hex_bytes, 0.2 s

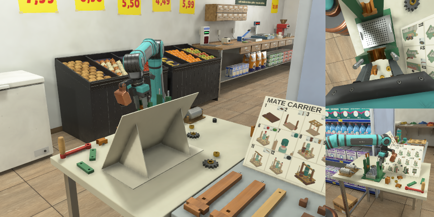R -103 423 1300, 13 98 13, 72 0 -69, 45. Base. Camera 1401, 0 31 95, 100 0 0

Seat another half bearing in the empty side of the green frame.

7CE80091D8067FB7F3AD6800800800
